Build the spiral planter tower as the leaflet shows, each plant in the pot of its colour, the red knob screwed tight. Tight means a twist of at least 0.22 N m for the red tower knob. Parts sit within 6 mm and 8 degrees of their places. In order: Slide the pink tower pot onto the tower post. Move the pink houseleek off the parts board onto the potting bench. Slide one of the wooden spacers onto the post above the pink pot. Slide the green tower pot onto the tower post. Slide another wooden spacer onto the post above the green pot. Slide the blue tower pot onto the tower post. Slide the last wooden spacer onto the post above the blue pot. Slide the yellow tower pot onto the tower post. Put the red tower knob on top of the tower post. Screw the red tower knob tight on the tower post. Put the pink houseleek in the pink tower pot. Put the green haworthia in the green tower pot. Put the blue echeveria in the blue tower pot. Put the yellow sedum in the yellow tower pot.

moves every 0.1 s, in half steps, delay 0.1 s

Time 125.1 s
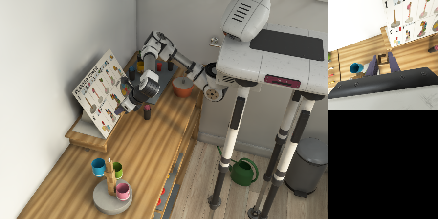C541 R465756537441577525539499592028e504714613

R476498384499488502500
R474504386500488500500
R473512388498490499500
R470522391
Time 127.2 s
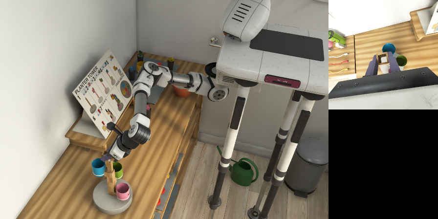C541 R458773489438576518528500596028e498726568

R507522517501502498500
R503528505
R500532500
R500532500
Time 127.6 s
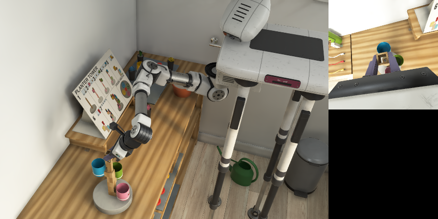C541 R459777492439577518529500596028e497727572

R500530500
R500526500
R500516500
R500506500
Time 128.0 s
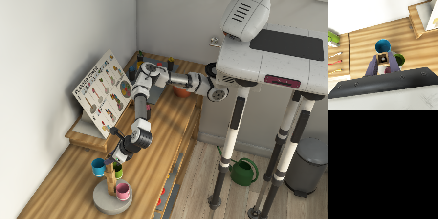C541 R459783492439577518529500596028e496730572

hold
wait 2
R500518500
R500538500
R500550500
